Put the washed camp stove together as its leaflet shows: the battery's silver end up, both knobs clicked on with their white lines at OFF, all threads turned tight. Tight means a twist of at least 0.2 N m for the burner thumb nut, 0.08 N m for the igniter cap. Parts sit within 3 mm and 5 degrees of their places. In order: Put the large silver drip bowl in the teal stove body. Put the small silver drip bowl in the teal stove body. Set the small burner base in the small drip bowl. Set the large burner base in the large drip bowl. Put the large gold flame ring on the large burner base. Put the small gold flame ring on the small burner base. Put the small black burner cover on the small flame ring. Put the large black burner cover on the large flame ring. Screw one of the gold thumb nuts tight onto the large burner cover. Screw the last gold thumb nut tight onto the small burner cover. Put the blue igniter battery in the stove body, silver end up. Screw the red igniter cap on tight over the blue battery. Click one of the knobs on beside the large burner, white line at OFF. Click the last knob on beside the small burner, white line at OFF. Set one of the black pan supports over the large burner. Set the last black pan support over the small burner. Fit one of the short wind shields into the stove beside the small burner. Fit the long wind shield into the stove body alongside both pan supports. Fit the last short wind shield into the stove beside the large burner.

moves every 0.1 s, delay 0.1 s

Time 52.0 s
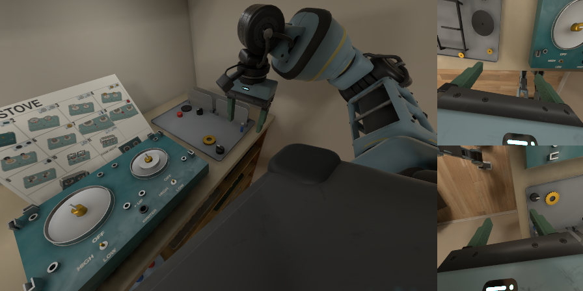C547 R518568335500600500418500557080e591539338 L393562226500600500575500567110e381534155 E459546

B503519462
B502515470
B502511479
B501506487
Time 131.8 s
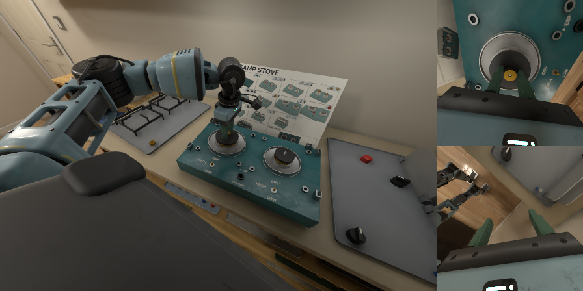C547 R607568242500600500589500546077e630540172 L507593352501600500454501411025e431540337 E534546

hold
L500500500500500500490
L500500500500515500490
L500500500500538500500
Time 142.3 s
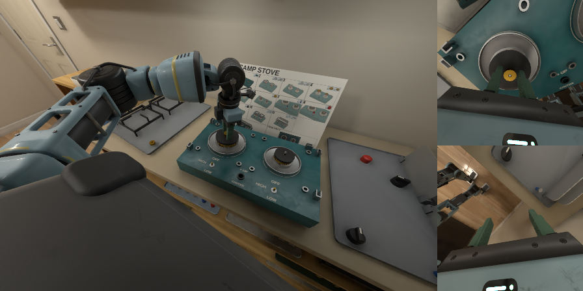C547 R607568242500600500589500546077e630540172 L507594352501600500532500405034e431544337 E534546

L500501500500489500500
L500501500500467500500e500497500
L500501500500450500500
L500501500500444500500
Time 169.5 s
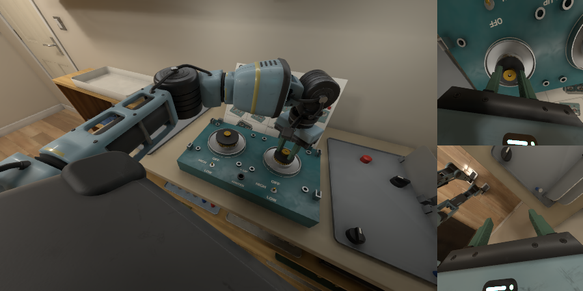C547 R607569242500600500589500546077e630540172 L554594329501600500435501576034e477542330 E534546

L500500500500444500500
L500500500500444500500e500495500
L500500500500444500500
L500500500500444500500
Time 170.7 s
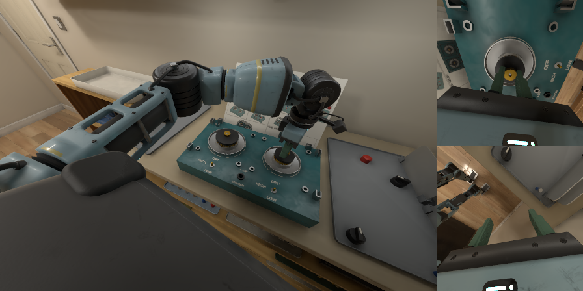C547 R607568242500600500589500546077e630540172 L554594329500600500439500421023e477540330 E534546

L500500500500526500490
L500500500500546500500
L500500500500554500500
L500500500500555500500
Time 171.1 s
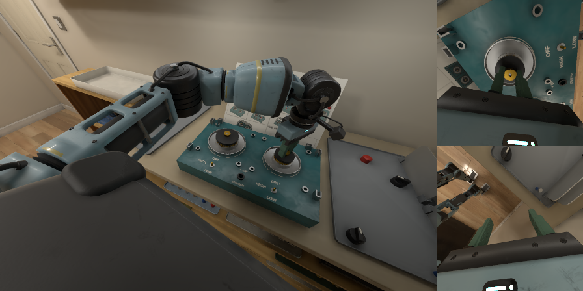C547 R607568242500600500589500546077e630540172 L554594329500600500410500457023e477541330 E534546

L499500500500556500500
L499500500500555500500
L499500500500555500500
L499500500500556500500
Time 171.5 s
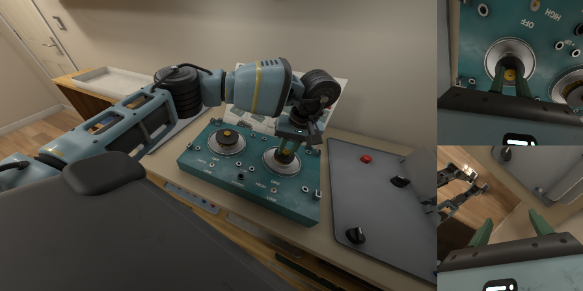C547 R607568242500600500589500546077e630540172 L554594329500600500408500539023e477542330 E534546

L499500500500556500500
L499500500500555500500
L499500500500555500500e499498500
L499500500500556500500
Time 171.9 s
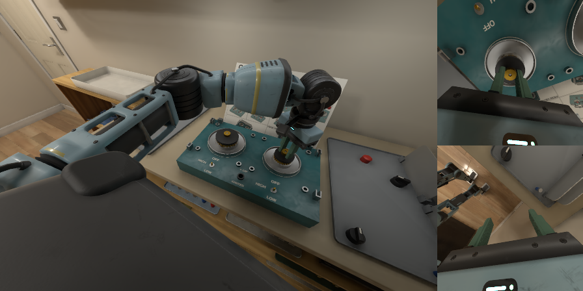C547 R607568242500600500589500546077e630540172 L554594329500600500469500595023e477542330 E534546

L499500500500556500500
L499500500500556500500
L499500500500555500500
L499500501500556500500
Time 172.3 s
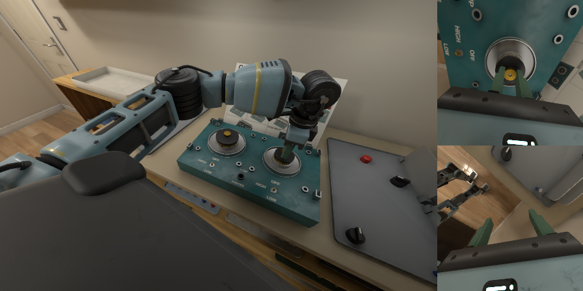C547 R607569242500600500589500546077e630540172 L555594329500600500550500587023e477543330 E534546

L499500501500556500500
L499500501500555500500
L499500501500556500500
L499500501500556500500
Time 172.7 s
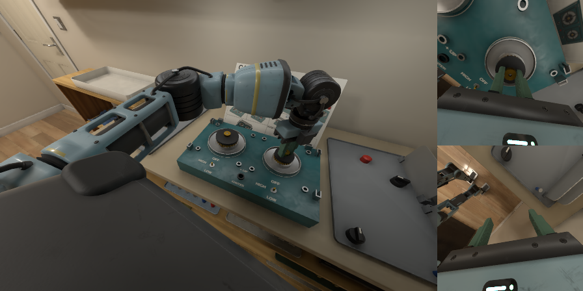C547 R607569242500600500589500546077e630540172 L554594329500600500598500519023e477543330 E534546

L499500501500555500500
L499500501500555500500
L500500501500555500500
L500500501500555500500
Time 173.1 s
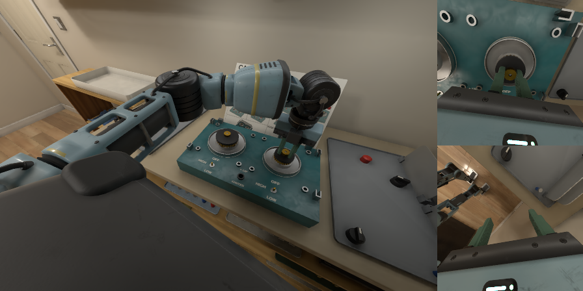C547 R607569242500600500589500546077e630540172 L554594329500600500579500439023e477544330 E534546

L500500501500555500500
L500500501500550500500
L500500501500531500500
hold
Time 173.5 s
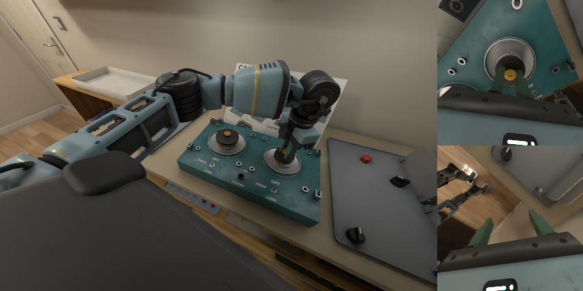C547 R607569242500600500589500546077e630540172 L554594329500600500516500401023e477544330 E534546

hold
L500500500500500500511
hold
L500500500500499500500
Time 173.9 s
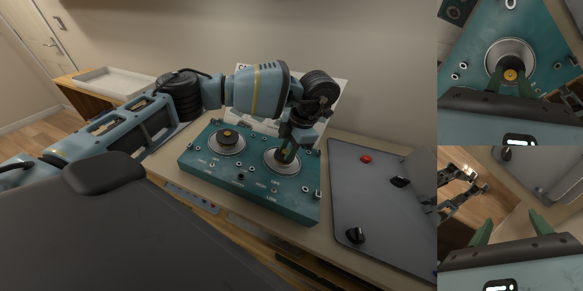C547 R607569242500600500589500546077e630540172 L554594330500600500512500401034e477544330 E534546

L500500500500484500500
L500500500500462500500
L500500500500448500500e499497500
L500500500499445500500
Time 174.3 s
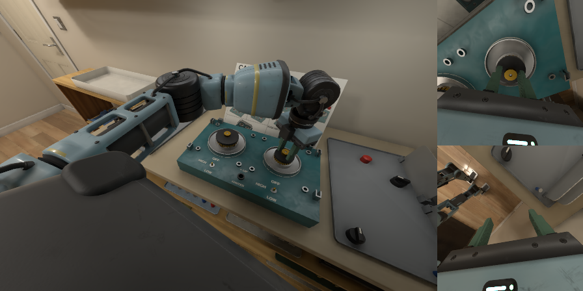C547 R607569242500600500589500546077e630540172 L554594330500600500548500412034e477544330 E534546

L500500500500444500500
L500501500500444500500
L500500499500444500500
L500500500500444500500
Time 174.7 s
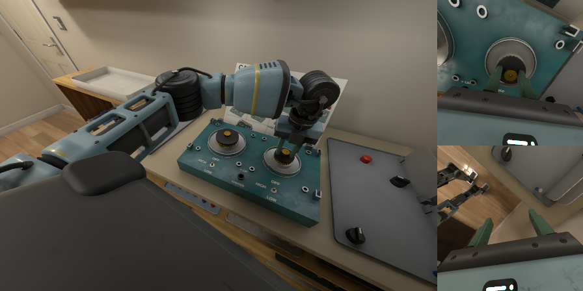C547 R607569242500600500589500546077e630540172 L554594330500600500598500478034e477544330 E534546

L500500500500444500500
L500500500500444500500e500496500
L500500500500444500500
L500499500500444500500
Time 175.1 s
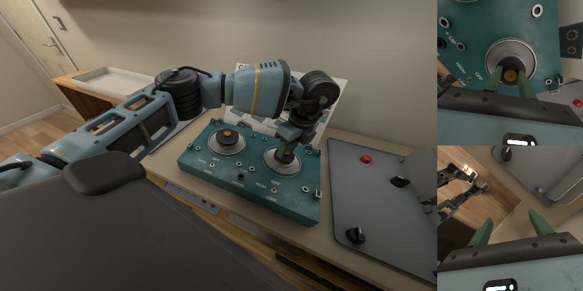C547 R607569242500600500589500546077e630540172 L554594329500600500580500559034e477543330 E534546

L500500500500444500500
L500500500500444500500
L500500500500444500500
L500500500500445500500
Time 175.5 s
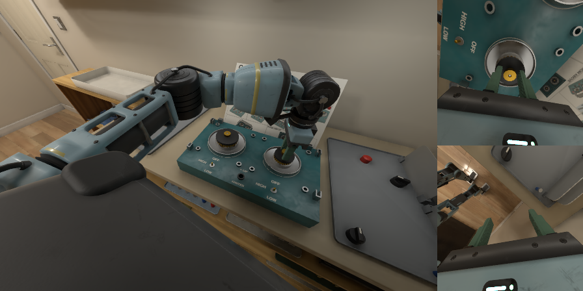C547 R607569242500600500589500546077e630540172 L554594329500600500508500600034e477543330 E534546

L500500500500444500500
L500500500500443500500
L500500500500444500500e500496500
L500500500500445500500
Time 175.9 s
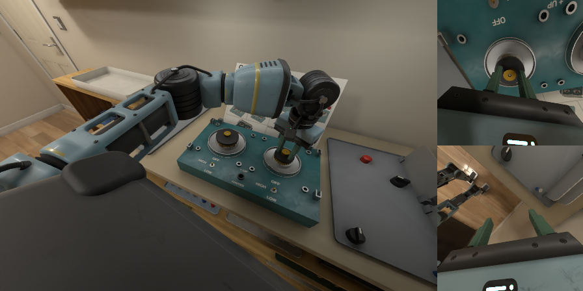C547 R607569242500600500589500546077e630540172 L554594329501600500430501572034e477543330 E534546

L500500500500444500500
L500500500500443500500
L500500500500443500500
L500500500500445500500
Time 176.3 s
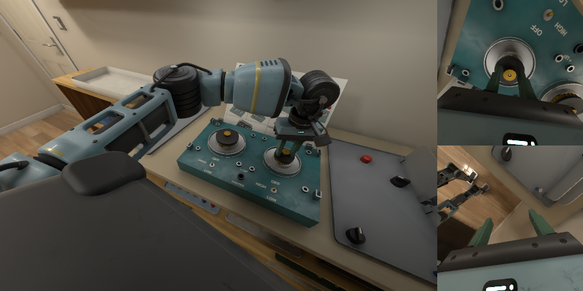C547 R607568242500600500589500546077e630540172 L554594329501600500400501494034e477541330 E534546

L500500500499445500500
L500500500499451500500
L500500500500467500500
L500500500500483500479
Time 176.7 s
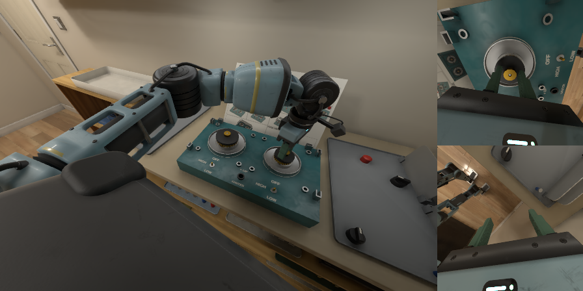C547 R607569242500600500589500546077e630540172 L554594329501600500431500427034e477541330 E534546

hold
hold
L500500500500500501500
hold
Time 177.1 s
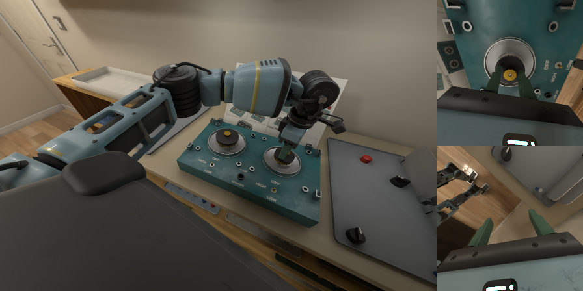C547 R607569242500600500589500546077e630540172 L554594329501600500439500421031e477541330 E534546

L500500500500500500500
hold
hold
L500500500500511500500
L500500500500533500500e500497500
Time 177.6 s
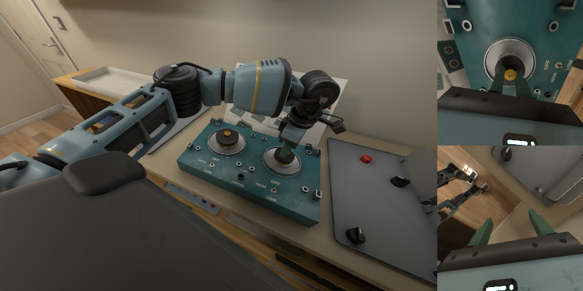C547 R607569242500600500589500546077e630540172 L554594329500600500437500422023e477541330 E534546

L500500500500549500500
L500500500500555499500
L500500499500555499500
L500500499500556499500
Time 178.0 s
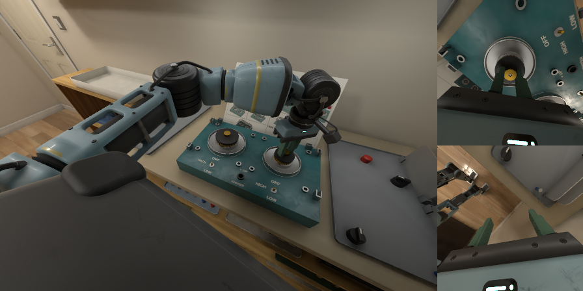C547 R607568241500600500589500546077e630540172 L554594329500600500401500484023e477540330 E534546

L499500499500556499500
L499500499500556499500
L499500499500555500500
L499500499500555500500
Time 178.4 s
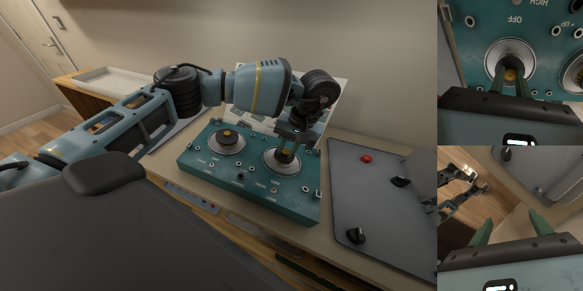C547 R607568242500600500589500546077e630540172 L554594329500600500423500563023e477541330 E534546

L499500500500555500500
L498500500500556500500
L498500500500555500500
L498500500500556500500
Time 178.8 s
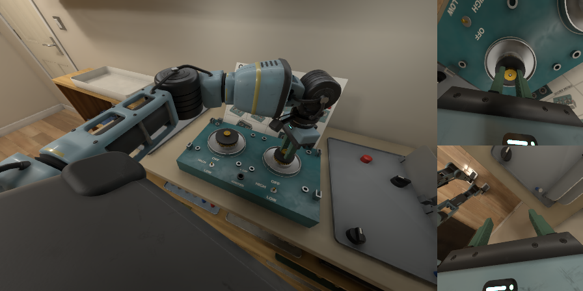C547 R607568242500600500589500546077e630540172 L554594329500600500496500600023e477542330 E534546

L498500500500555500500
L498500501500555500500
L498500501500555500500
L499500501500556500500
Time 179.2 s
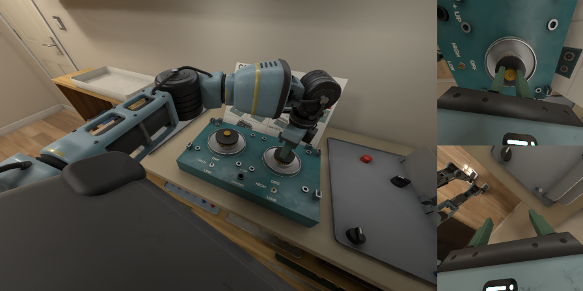C547 R607568242500600500589500546077e630540172 L554594329500600500572500569023e477543330 E534546

L499500501500555500500e499498500
L499500501500556500500
L499500501500556500500
L499500501500555500500
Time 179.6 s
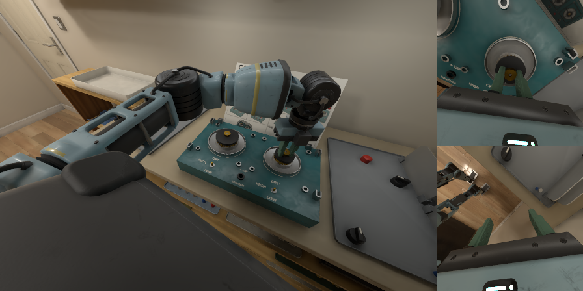C547 R607568242500600500589500546077e630540172 L554594329500600500600500492023e477543330 E534546

L499500501500555500500
L500500501500556500500
L500500501500555500500
L500500501500556500500
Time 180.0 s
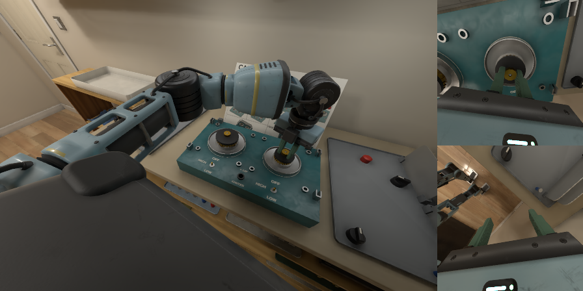C547 R607568242500600500589500546077e630540172 L554594329500600500561500420023e477544330 E534546

L500500501500545500500
L500500501500523500500
hold
hold
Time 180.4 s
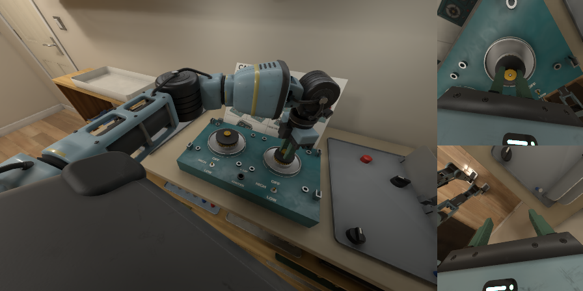C547 R607568242500600500589500546077e630540172 L554594329500600500513500401023e477544330 E534546

L500500500500500500511
hold
hold
hold
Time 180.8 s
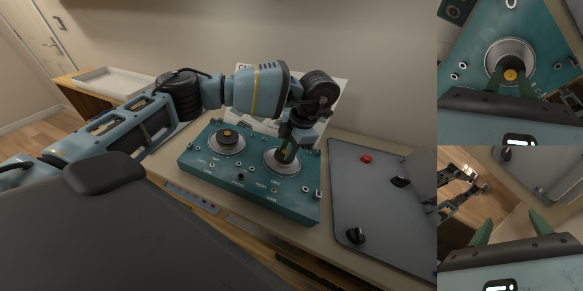C547 R607568242500600500589500546077e630540172 L554594329500600500513500401034e477544330 E534546

L500500500500497500500
L500500500500478500500
L500500500500457500500
L500500500500447500500
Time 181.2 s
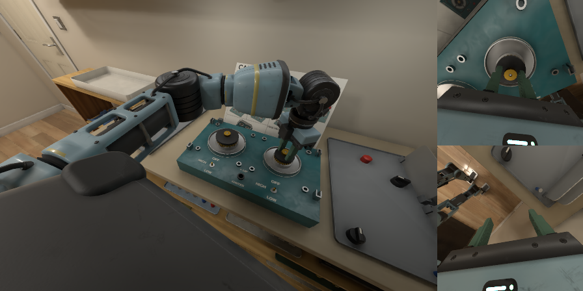C547 R607568242500600500589500546077e630540172 L554594329500600500535500406034e477544330 E534546

L500500500500444500500e500497500
L500500500500444500500
L501500500500444500500
L501500500500444500500
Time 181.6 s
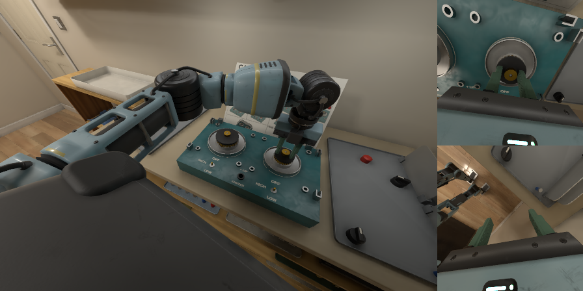C547 R607568242500600500589500546077e630540172 L554594329500600500593500464034e477543330 E534546

L500500500500444500500
L500500500500444500500
L500500500500444500500
L500500500500444500500
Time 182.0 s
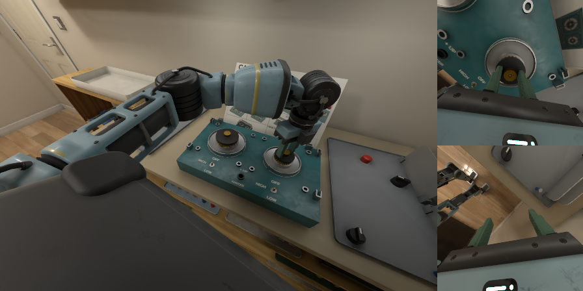C547 R607568242500600500589500546077e630540172 L554594329500600500588500547034e477543330 E534546

L500500500500444500500e499496500
L500500500500444500500
L500500500500444500500
L499501500500444500500
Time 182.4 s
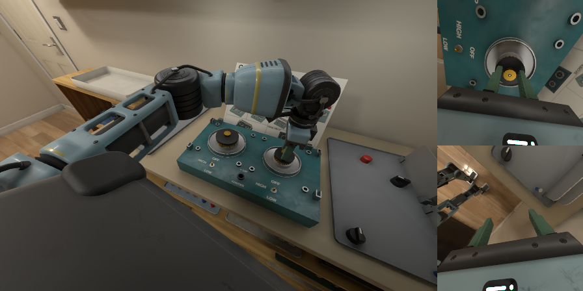C547 R607568242500600500589500546077e630540172 L554594329500600500522500597034e477542330 E534546

L499501500500445500500
L500500500500445500500
L500500500500443500500
L500500500500444500500
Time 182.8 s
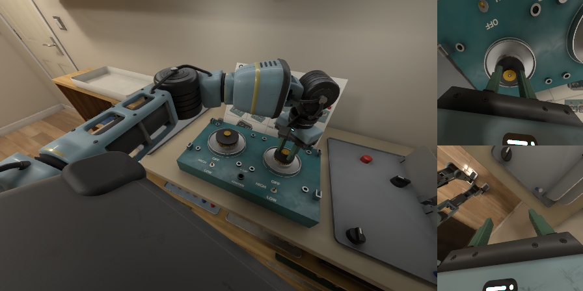C547 R607568242500600500589500546077e630540172 L554594329501600500442501581034e477542330 E534546

L500500500500444500500
L500500500500444500500e500496500
L500500500500444500500
L500500500500444500500
